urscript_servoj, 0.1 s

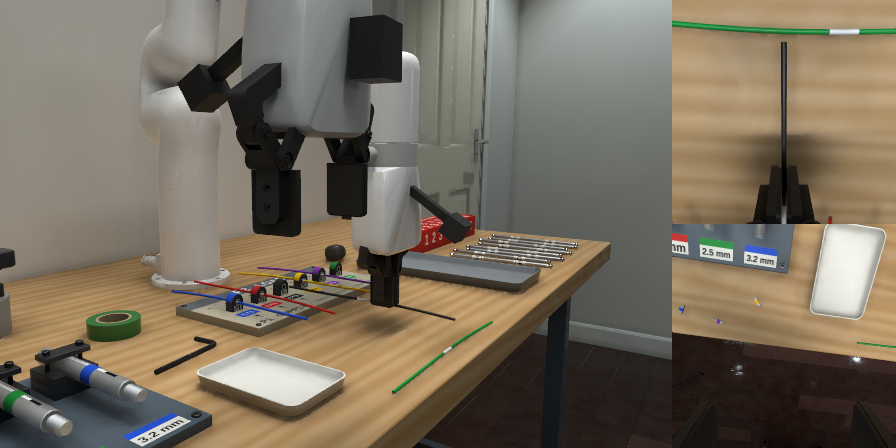R joints 27 13 8 107 -2 59 -145, 500 -38 987, 0 0 -100, 0 100 0, 89. L joints 118 -7 -110 148 -12 30 11, 429 268 851, 0 0 -100, -14 -99 0, 3. Camera 686 -372 1033, -45 88 -15, 89 45 0
servoj([0.4632, 0.2321, 0.1340, 1.8737, -0.0361, 1.0380, -2.5302]) # right
rq_move(0) # right
servoj([2.0563, -0.1148, -1.9170, 2.5906, -0.2167, 0.5218, 0.1866]) # left
rq_move(245) # left

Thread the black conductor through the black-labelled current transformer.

servoj([2.0541, -0.1156, -1.9200, 2.6005, -0.2214, 0.5120, 0.1866]) # left
rq_move(237) # left
